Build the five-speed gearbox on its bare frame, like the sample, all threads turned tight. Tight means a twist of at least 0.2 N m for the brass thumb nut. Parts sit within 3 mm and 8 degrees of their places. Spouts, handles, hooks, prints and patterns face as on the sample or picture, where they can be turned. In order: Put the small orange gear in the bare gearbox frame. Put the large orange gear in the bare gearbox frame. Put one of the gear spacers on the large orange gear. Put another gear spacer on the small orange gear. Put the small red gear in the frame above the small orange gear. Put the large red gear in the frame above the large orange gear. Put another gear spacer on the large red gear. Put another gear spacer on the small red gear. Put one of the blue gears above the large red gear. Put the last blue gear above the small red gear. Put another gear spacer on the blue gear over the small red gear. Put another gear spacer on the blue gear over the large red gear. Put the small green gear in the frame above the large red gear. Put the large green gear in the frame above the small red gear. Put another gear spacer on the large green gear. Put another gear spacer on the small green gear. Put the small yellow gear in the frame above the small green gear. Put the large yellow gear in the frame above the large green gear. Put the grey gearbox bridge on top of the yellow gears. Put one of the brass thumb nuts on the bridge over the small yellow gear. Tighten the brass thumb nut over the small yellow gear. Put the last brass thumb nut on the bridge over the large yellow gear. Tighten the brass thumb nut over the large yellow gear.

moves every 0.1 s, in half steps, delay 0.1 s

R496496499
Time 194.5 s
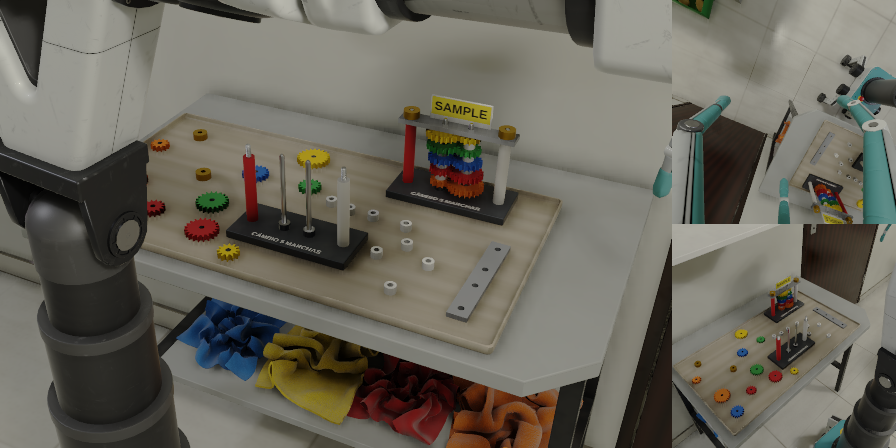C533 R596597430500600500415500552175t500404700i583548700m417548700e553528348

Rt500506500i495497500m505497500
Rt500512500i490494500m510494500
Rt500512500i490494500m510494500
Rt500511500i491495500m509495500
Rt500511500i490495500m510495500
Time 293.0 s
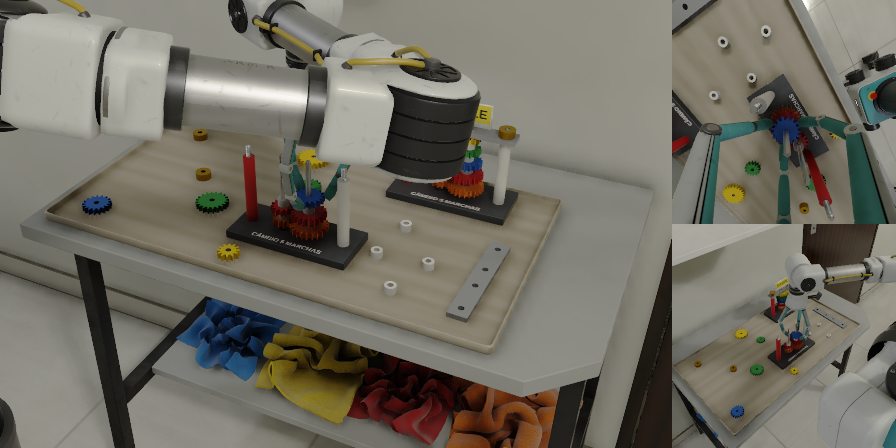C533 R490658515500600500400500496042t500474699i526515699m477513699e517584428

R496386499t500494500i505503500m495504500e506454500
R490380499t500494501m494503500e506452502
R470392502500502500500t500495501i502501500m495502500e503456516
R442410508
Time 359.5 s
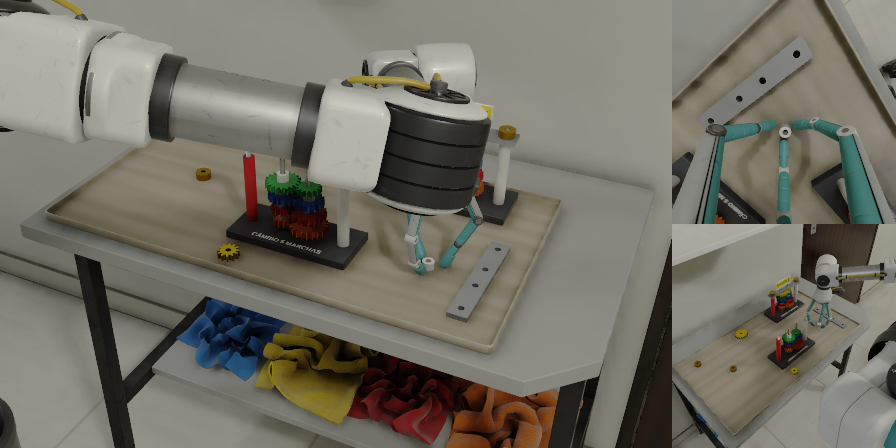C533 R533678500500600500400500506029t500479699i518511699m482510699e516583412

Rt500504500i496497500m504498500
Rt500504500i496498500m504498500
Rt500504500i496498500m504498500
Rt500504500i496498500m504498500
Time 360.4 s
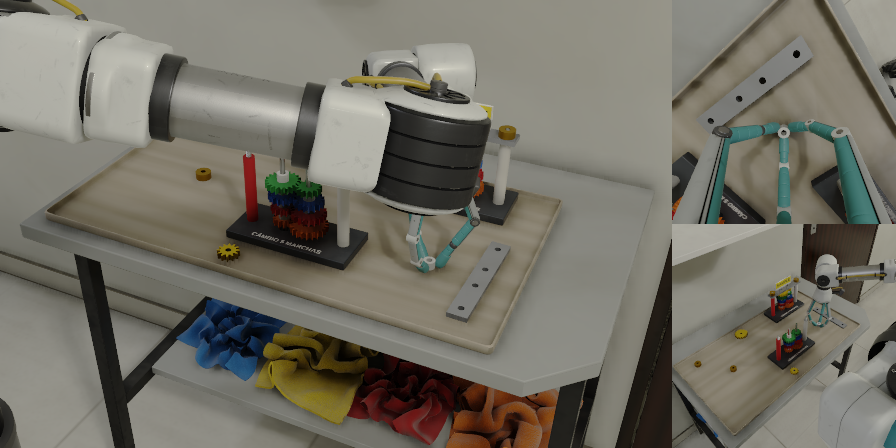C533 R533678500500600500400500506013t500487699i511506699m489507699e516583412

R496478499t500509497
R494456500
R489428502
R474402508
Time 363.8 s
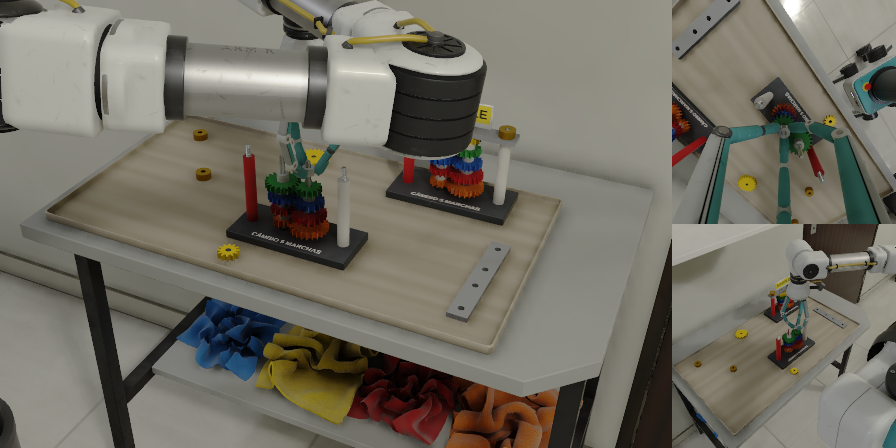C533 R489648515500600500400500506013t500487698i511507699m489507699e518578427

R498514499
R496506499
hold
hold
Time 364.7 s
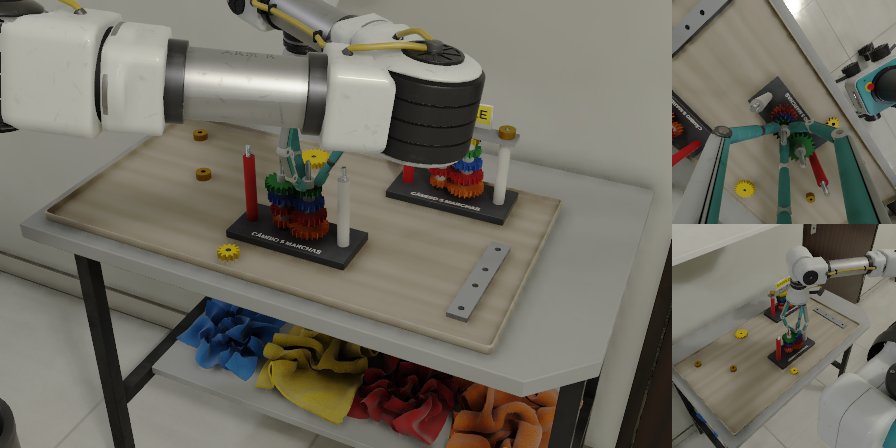C533 R489652515500600500400500506015t500487699i512508700m488508700e517580427

R498438499t500498500i501501499m499501499
R494412500t500497500i502501500m498501500e504460501
R486402497500506500500t500491500i508504500m492504500e503458503
R469412492500510500500t500490500i509505500m491505500
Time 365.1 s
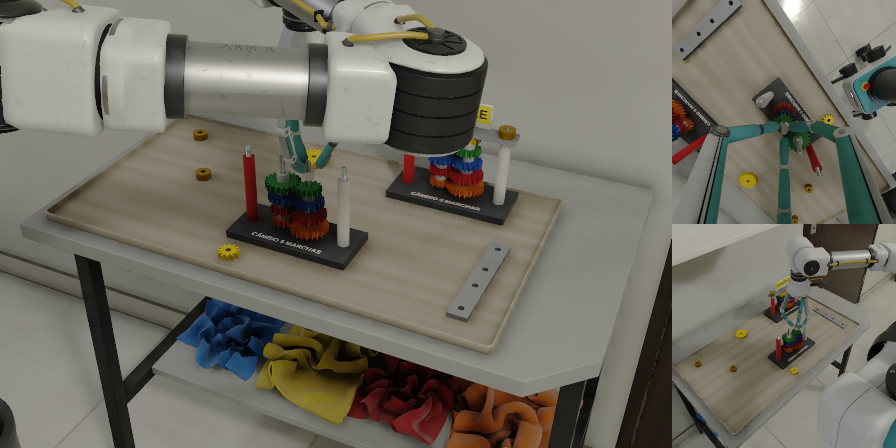C533 R489642515500600500400500507021t500483699i514509699m486509699e518577427

R442442484500516500500t500493501
R417474478500520500500
R398516476498522499500
R389552479497526501500t500499500i501500500
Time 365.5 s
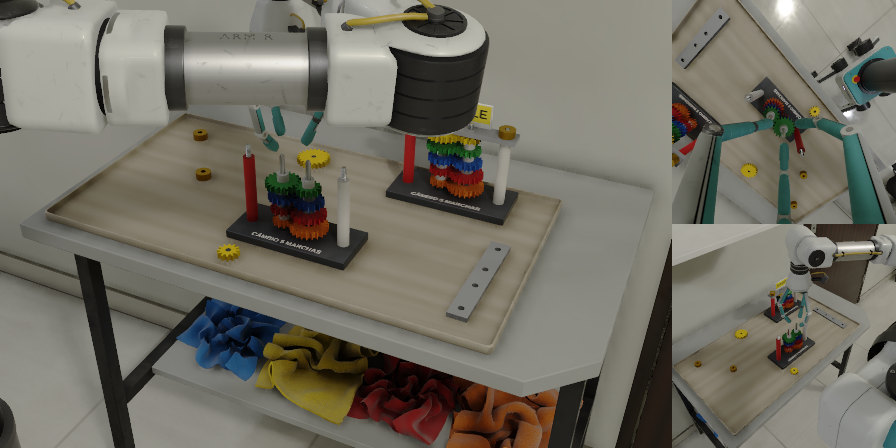C533 R480634512500600501401500516039t500474700i522513699m477513699e518572429

R391580486499526502500
R400598491499528502500
R411610495500528500500
R423616497500528500500
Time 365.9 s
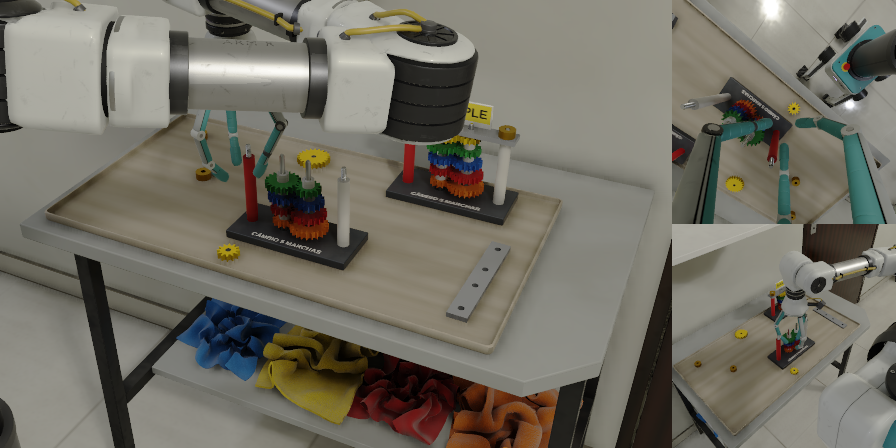C533 R463647510500600500405500530040t500473700i523513699m477513699e517578435

R441610499502524501500e485562520
R460594499502520501500
R477570499502514501500
R487548500500510500500
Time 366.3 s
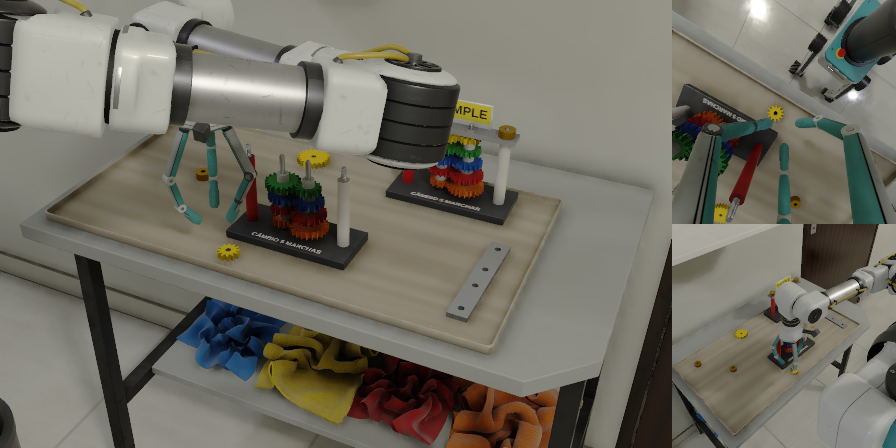C533 R454664510500600500410500543040t500473700i523513699m477513699e514589441

R494530500500506500500
R496516501
hold
hold
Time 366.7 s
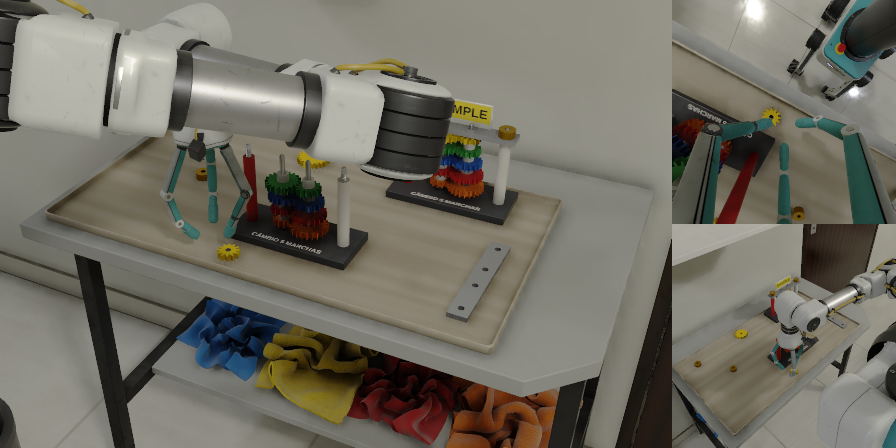C533 R453670510500600500411500546040t500473700i523513699m477513699e513593441

hold
hold
R498508499
R498518499500502500500
R498526499
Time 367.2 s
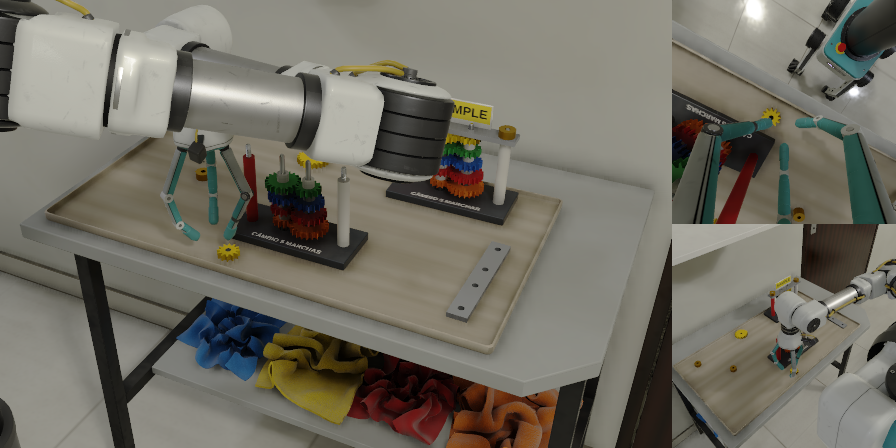C533 R453671510500600500411500546040t500473700i523513699m477513699e513593441

R498524499
R496518499
R496512499
hold
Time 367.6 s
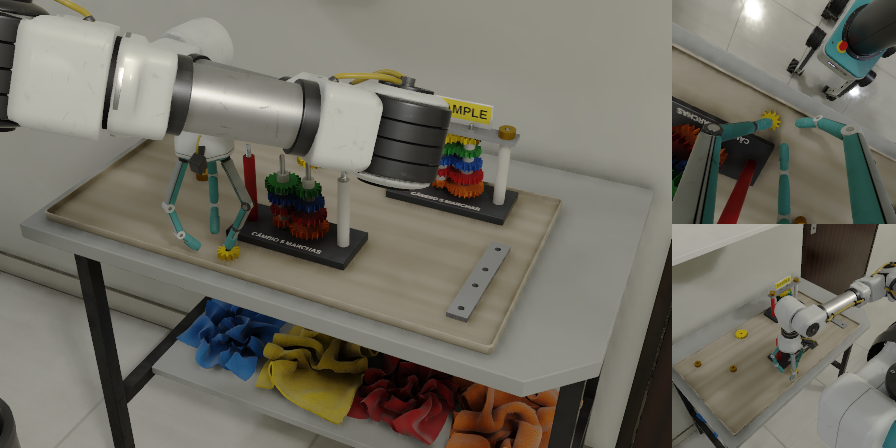C533 R453675510500600500412500547040t500473700i523513699m477513699e513595441

hold
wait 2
R496500505
R495500509
R493500514
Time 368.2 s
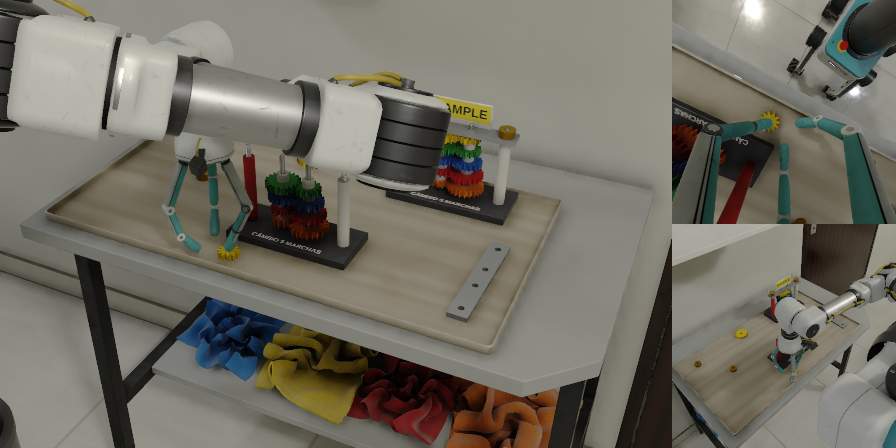C533 R453675510500600500412500547040t500473700i523513699m477513699e512596441

R492500518
R494498517
R494498513
R496492507
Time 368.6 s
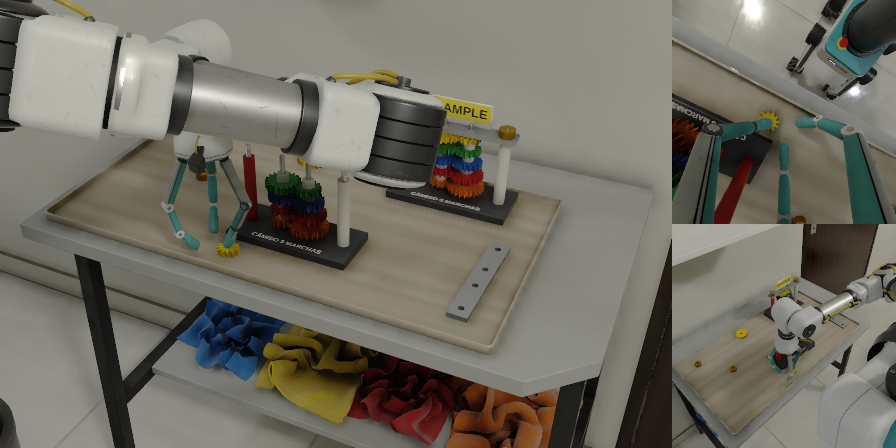C533 R453676513500600500412500547040t500473700i523513699m477513699e512596444

R497488501t500501500
R503480497501494498500
R507474492501490498500
R513476487500482500500
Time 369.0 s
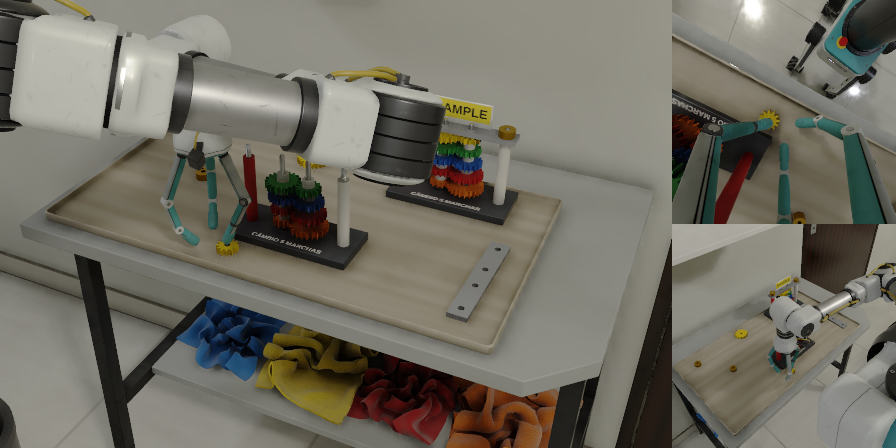C533 R453674513500600500411500546040t500474700i523513699m477513699e512596444

R518480485500478500500t500499500
R520486486500476500500
R520490486500478500500
R513492487500484500500
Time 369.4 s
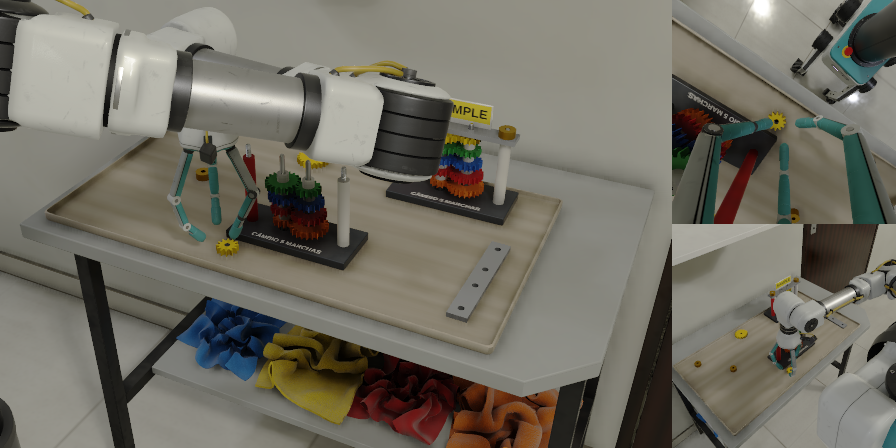C533 R456671511500600500407500536040t500473700i523513699m477513699e513593441

R510496491500488500500
hold
R501498496500496500500
hold
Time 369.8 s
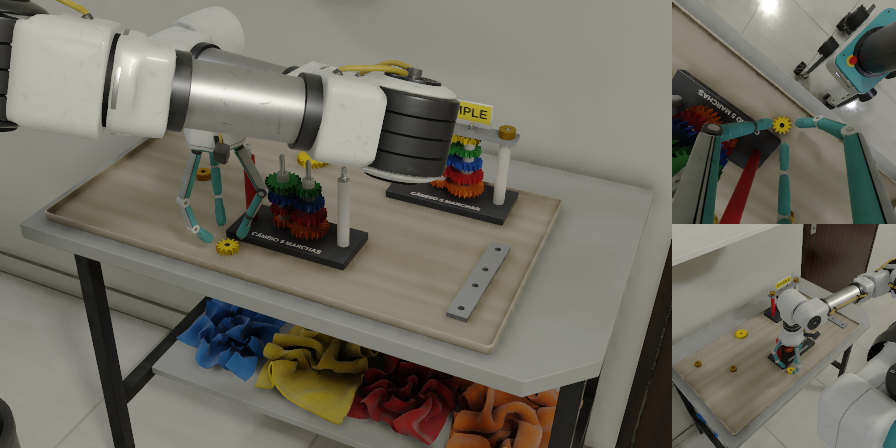C533 R458671510500600500404500529040t500473700i523513699m477513699e514592438

hold
hold
R500502500500498500500
R500508500500496500500
R500514500500494500500
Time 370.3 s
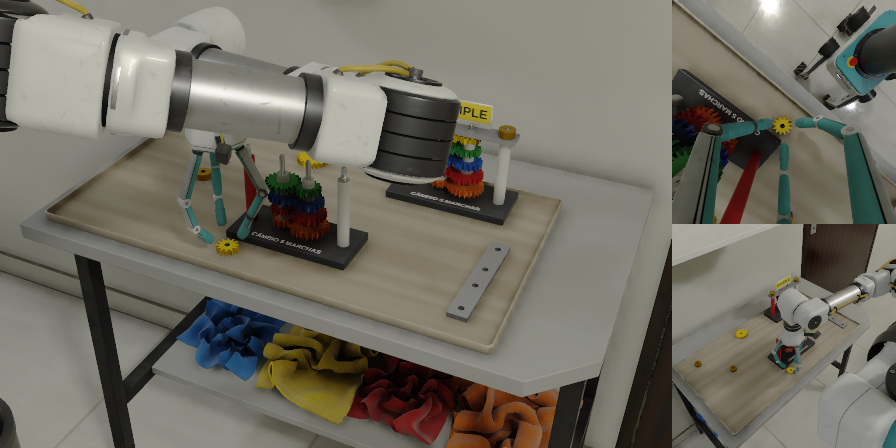C533 R458671510500600500404500528040t500473700i523513699m477513699e514592438

R498514499
hold
hold
R497500501
